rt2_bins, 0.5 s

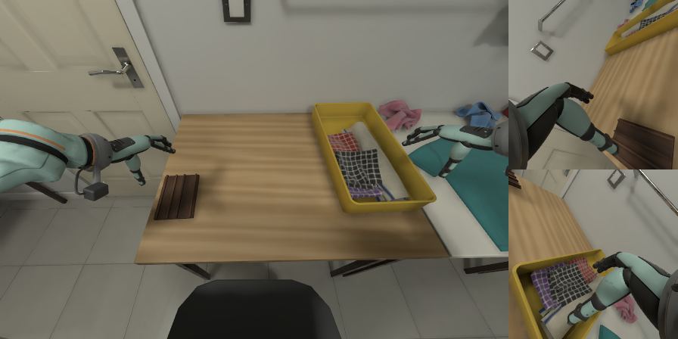R 421 -398 218, 9 4 -100, 90 43 10, 81, tips 12 -11 103, 18 88 105, 3 89 105. L 410 230 202, 15 -8 -99, -85 50 -17, 81, tips 12 10 103, 18 -88 105, 3 -89 105. Base. Head 0 46. Camera 143 0 549, 59 0 -81, 0 -100 0

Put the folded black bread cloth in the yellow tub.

0 128 128 128 128 128 128 0 128 128 128 128 128 128 128 128 128 128 129 128 128 128 128 0 128 128 128 128 128 128 128 128 128 128 128 128 128 128
